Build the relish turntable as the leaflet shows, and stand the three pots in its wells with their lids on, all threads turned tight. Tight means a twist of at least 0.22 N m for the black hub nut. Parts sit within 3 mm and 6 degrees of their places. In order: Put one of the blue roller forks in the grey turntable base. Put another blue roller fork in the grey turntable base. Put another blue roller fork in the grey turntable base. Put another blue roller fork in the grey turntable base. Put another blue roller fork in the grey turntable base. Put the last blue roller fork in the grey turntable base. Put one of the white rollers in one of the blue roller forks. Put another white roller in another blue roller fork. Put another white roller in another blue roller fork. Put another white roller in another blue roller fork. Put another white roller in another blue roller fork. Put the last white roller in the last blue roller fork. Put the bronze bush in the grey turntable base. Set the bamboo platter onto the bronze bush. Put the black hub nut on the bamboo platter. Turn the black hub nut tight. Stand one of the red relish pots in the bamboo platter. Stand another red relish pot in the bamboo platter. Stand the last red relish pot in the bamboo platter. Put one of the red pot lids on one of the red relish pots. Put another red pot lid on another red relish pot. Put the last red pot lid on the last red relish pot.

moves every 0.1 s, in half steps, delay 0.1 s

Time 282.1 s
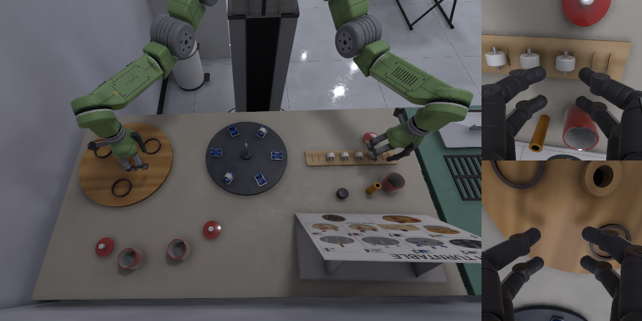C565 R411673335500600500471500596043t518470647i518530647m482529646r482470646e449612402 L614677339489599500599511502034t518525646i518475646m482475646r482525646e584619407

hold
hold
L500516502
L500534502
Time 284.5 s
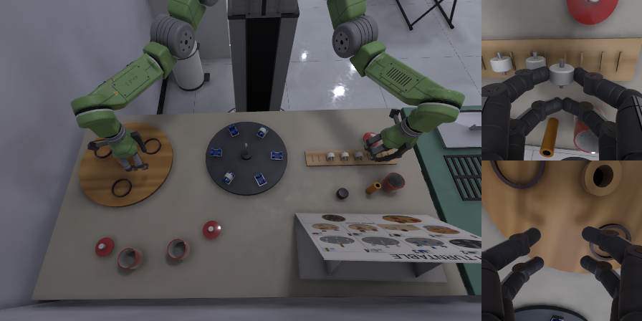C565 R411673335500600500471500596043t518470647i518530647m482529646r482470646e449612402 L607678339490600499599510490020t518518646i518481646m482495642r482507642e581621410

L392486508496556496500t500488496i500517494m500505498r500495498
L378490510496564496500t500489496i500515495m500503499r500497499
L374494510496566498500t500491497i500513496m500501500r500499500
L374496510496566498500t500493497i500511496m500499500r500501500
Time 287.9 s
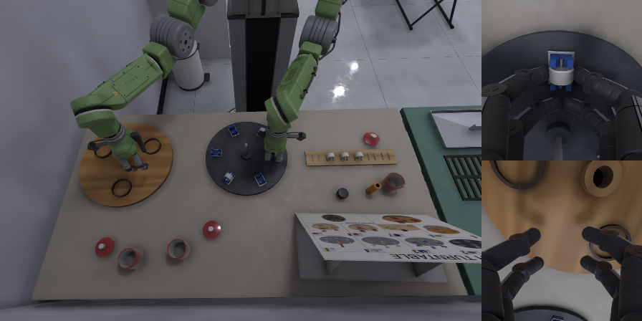C565 R411673335500600500471500596043t518470647i518530647m482529646r482470646e449612402 L523685344499600500494500400022t518518647i518480646m482493643r482510644e557623413

Lt500501500i500499500m500499500r500501500
Lt500502500i500498500m500498501r500502500
L502498502t500503500i500498500m500497501r500503500
L502490502t500506500i500494500m500488502r500511501
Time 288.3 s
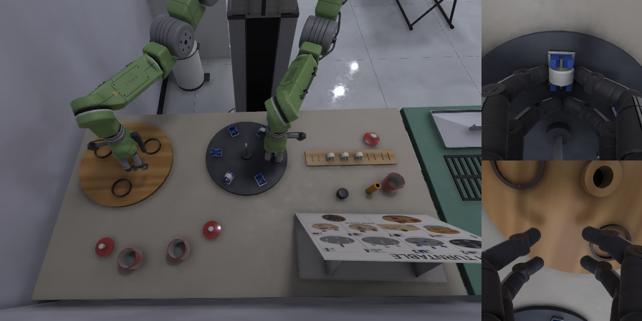C565 R411673335500600500471500596043t518470647i518530647m482529646r482470646e449612402 L523685344499600500494500400026t518520647i518478647m482492644r482511644e557623414

L502472502t500504500i500495500m500487502r500512502
L506456500500498500500i500498500m500488502r500511502
L514456500500492500500m500492501
L528464501500484500500
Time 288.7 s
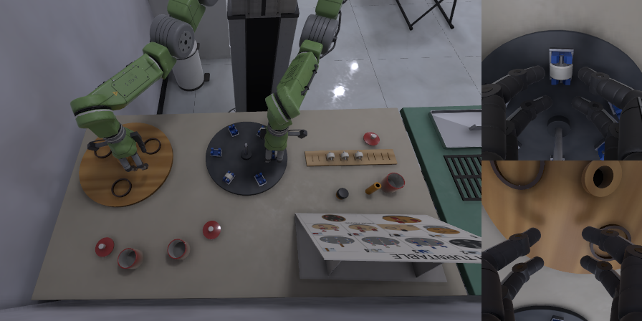C565 R411673335500600500471500596043t518470647i518530647m482529646r482470646e449612402 L524679343499600500495500400035t518525647i518474647m482479646r482522646e557621414

L550474499500470502500r500502500
L574480497502456502500
L594486496502444504500
L606488494502438504500
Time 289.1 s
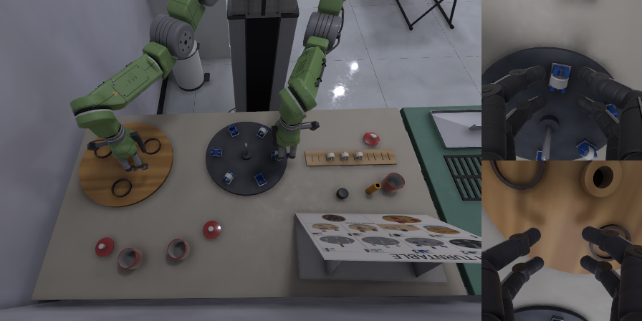C565 R411673335500600500471500596043t518470647i518530647m482529646r482470646e449612402 L535674343497600500520501402034t518525647i518474647m482476646r482525647e562621416

L612494496504434502500
L612498494504434502500e524498502
L610502494504434502500e524498500
L610504494504434502500e524500494
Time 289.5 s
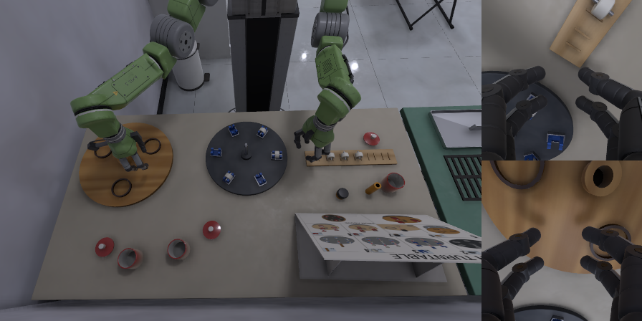C565 R411673335500600500471500596043t518470647i518530647m482529646r482470646e449611402 L558673341494600500562504422034t518525647i518474647m482476646r482525647e567621418

L610506496504434502500e524502488
L612506494504434502500
L612508494506434502500
L606510494506436502500
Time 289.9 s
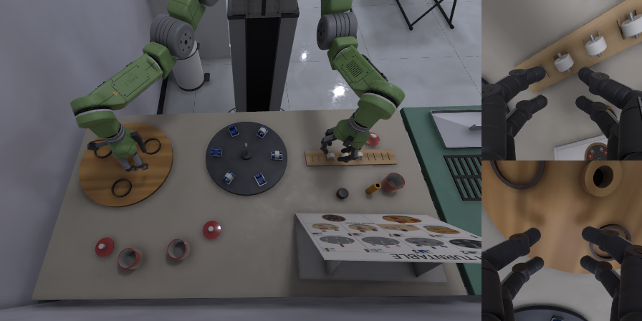C565 R411673335500600500471500596043t518470647i518530647m482529646r482470646e449612402 L581674340491600500591508459034t518525647i518474647m482476646r482525647e573622415

L594512496504442502500
L576510498504454500500
L552508499502468500500
L530506501502482500500
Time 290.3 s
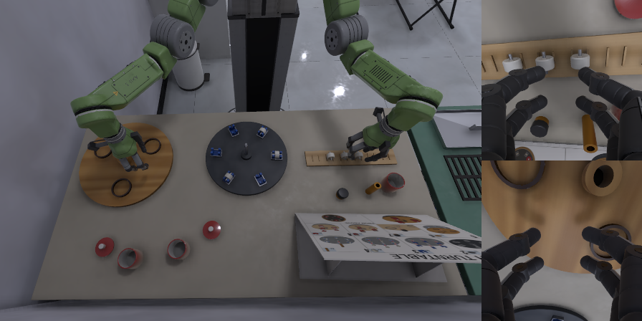C565 R411673335500600500471500596043t518470647i518530647m482529646r482470646e449612402 L599677339489599500599511496034t518525647i518474647m482476646r482525647e579622411

L514504502
L504500500500498498500
hold
hold
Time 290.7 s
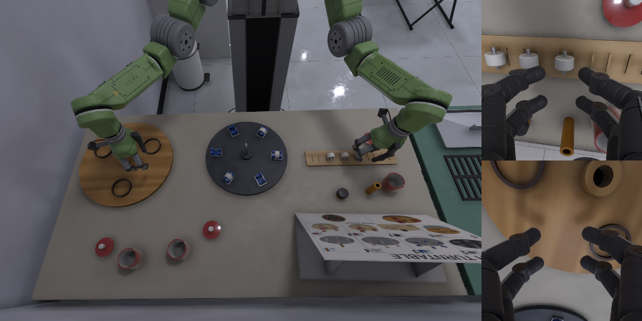C565 R411673335500600500471500596043t518470647i518530647m482529646r482470646e449612402 L601678339489599500599511502034t518525647i518474647m482476646r482525647e579622410

hold
hold
L500516502
L500532502
